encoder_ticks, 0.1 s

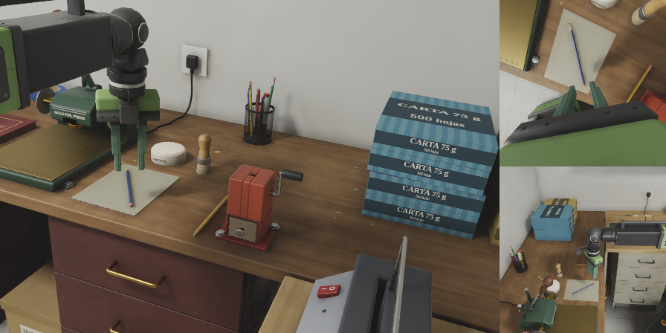R joints -47 170 1 -88 146, 524 513 92, 1 4 -100, 99 -16 0, 32. Torso joints 628. Camera 349 -336 496, 42 81 -42, 90 -42 8
1516,170,2064,1046,3708,32,628

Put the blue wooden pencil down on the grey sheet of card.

done
